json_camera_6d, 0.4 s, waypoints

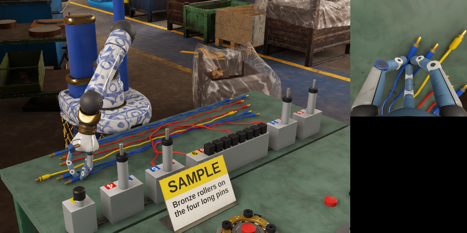R -319 195 1418, -19 96 22, -67 -29 69, 9, tips 0 -13 147, 11 6 147, -9 7 145. Base. Camera 764, -1 -91 -40
{"arm": {"position": [-0.319, 0.195, 1.418], "rotation": [-0.723, 0.016, -0.691, -0.665, -0.289, 0.689], "gripper": 0.009, "thumb": [0.000, -0.013, 0.147], "index": [0.011, 0.006, 0.147], "middle": [-0.009, 0.007, 0.145]}, "base": [0.000, 0.000, 0.000]}

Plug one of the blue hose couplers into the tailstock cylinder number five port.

{"arm": {"position": [-0.320, 0.200, 1.421], "rotation": [-0.722, 0.018, -0.692, -0.665, -0.297, 0.685], "gripper": 0.000, "thumb": [0.000, -0.008, 0.147], "index": [0.003, 0.002, 0.147], "middle": [-0.007, 0.004, 0.147]}, "base": [0.000, 0.000, 0.000]}
